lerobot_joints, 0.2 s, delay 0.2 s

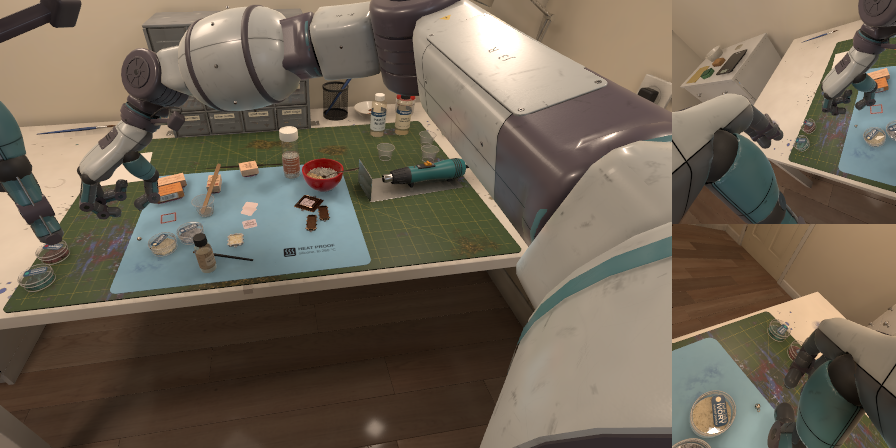R joints -44 132 66 73 135 -53 -60, 876 -293 60, 0 2 -100, 38 92 2, 10, tips 24 37 133, 26 80 135, 9 54 93. L joints 135 19 -82 109 65 -97 87, 691 -128 256, 0 0 -100, -100 0 0, 119, tips 22 14 152, 30 -130 154, 6 -130 154. Torso joints 282. Camera 228 -69 488, 45 -63 -63, -81 -59 0
{"right_j1.pos": -44.3, "right_j2.pos": 132.0, "right_j3.pos": 66.3, "right_j4.pos": 73.4, "right_j5.pos": 134.6, "right_j6.pos": -52.6, "right_j7.pos": -59.9, "right_grip.pos": 8, "right_thumb_x.pos": 24.4, "right_thumb_y.pos": 36.7, "right_thumb_z.pos": 133.1, "right_index_x.pos": 25.9, "right_index_y.pos": 80.0, "right_index_z.pos": 135.2, "right_middle_x.pos": 8.6, "right_middle_y.pos": 54.2, "right_middle_z.pos": 92.9, "left_j1.pos": 135.0, "left_j2.pos": 18.7, "left_j3.pos": -81.7, "left_j4.pos": 109.4, "left_j5.pos": 64.6, "left_j6.pos": -97.4, "left_j7.pos": 87.1, "left_grip.pos": 100, "left_thumb_x.pos": 21.5, "left_thumb_y.pos": 13.5, "left_thumb_z.pos": 151.9, "left_index_x.pos": 29.9, "left_index_y.pos": -129.7, "left_index_z.pos": 153.6, "left_middle_x.pos": 5.8, "left_middle_y.pos": -130.2, "left_middle_z.pos": 154.5, "t1.pos": 281.8}

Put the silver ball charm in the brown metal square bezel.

{"right_j1.pos": -45.4, "right_j2.pos": 131.1, "right_j3.pos": 63.8, "right_j4.pos": 77.1, "right_j5.pos": 132.2, "right_j6.pos": -45.3, "right_j7.pos": -54.4, "right_grip.pos": 8, "right_thumb_x.pos": 24.4, "right_thumb_y.pos": 36.6, "right_thumb_z.pos": 133.1, "right_index_x.pos": 26.3, "right_index_y.pos": 80.5, "right_index_z.pos": 134.9, "right_middle_x.pos": 8.6, "right_middle_y.pos": 54.0, "right_middle_z.pos": 92.9, "left_j1.pos": 135.0, "left_j2.pos": 18.7, "left_j3.pos": -81.7, "left_j4.pos": 109.4, "left_j5.pos": 64.6, "left_j6.pos": -97.4, "left_j7.pos": 87.1, "left_grip.pos": 100, "left_thumb_x.pos": 21.5, "left_thumb_y.pos": 13.5, "left_thumb_z.pos": 151.9, "left_index_x.pos": 29.9, "left_index_y.pos": -129.7, "left_index_z.pos": 153.6, "left_middle_x.pos": 5.8, "left_middle_y.pos": -130.2, "left_middle_z.pos": 154.5, "t1.pos": 281.8}
